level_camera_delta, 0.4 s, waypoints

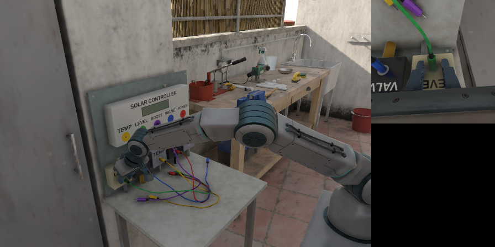R -238 540 797, -41 83 37, -67 1 -75, 28. Base. Camera 637, -1 38 92, 100 3 0

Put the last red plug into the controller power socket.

R631421483503499502500 B500500500
